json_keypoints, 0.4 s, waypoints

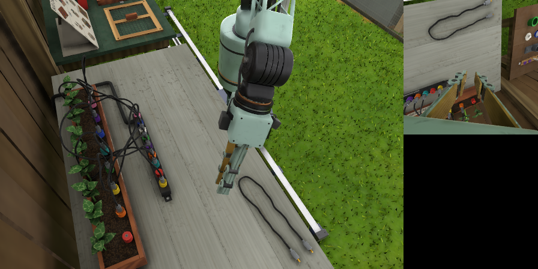R 821 -551 226, 21 -34 -92, 88 -34 33, 27. Camera 1154 -759 930, -57 24 -79, 40 92 0
{"arm": {"points": [795.4, -510.2, 336.4, 800.1, -543.2, 218.8, 841.0, -559.1, 234.1]}}

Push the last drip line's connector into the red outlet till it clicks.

{"arm": {"points": [836.7, -478.2, 308.4, 869.8, -465.7, 189.6, 912.2, -504.7, 213.8]}}
